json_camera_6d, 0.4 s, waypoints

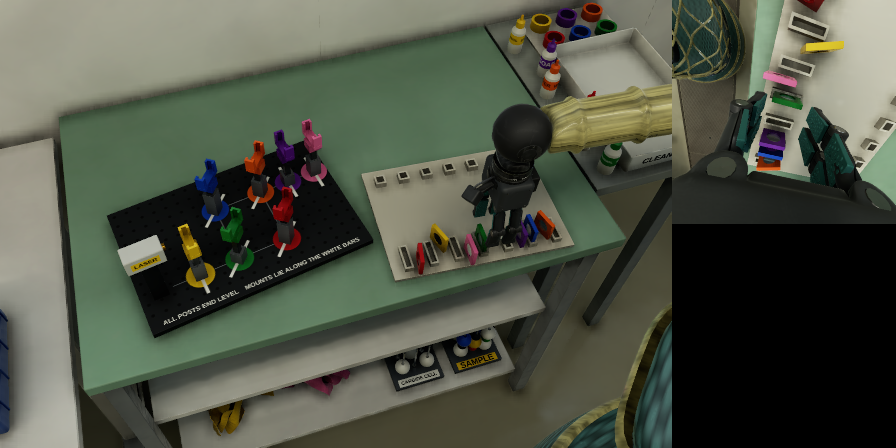R 280 -3 1195, 2 57 82, -22 -80 56, 55. Camera 1849, -1 -58 -81
{"arm": {"position": [0.280, -0.003, 1.195], "rotation": [-0.976, 0.185, -0.110, -0.215, -0.799, 0.562], "gripper": 0.055}}

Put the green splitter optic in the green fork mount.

{"arm": {"position": [0.280, 0.012, 1.216], "rotation": [-0.974, 0.197, -0.108, -0.224, -0.797, 0.561], "gripper": 0.055}}
